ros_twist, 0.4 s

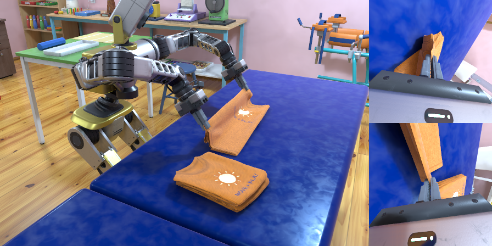R 439 -70 88, 59 2 -81, 81 2 59, 4. L 422 366 89, 59 1 -81, 81 2 59, 4. Base. Camera 922 -1038 615, -46 78 -43, 87 50 -1

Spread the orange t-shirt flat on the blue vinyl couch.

right_twist: {linear: {x: 0.081, y: 0.003, z: 0.088}, angular: {x: -0.01, y: -0.04, z: 0.00}}
right_gripper: {position: 0.005}
left_twist: {linear: {x: 0.085, y: 0.001, z: 0.090}, angular: {x: 0.00, y: -0.02, z: 0.00}}
left_gripper: {position: 0.005}
cmd_vel: {linear: {x: 0.000, y: 0.000}, angular: {z: 0.000}}
